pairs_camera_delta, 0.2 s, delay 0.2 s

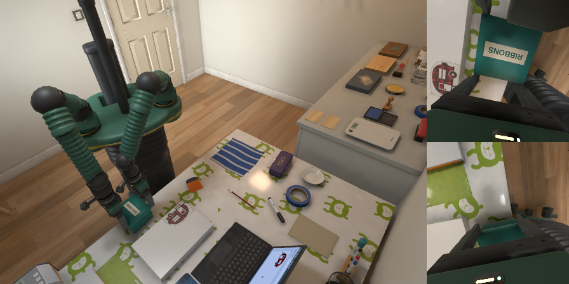R -412 339 1078, 4 76 65, -76 -39 51, 95. L -319 261 1156, 10 72 69, -76 -39 51, 95. Base. Camera 1026, -6 -74 -67

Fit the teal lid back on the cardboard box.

R: position x=+2 y=+4 z=+9 rotation rx=+0.6 ry=+0.1 rz=-0.2 grip=-1 | L: position x=-1 y=+7 z=+5 rotation rx=-0.3 ry=-0.2 rz=+0.3 grip=-1 | base forward=+0 left=+0 turn_left=+0.0
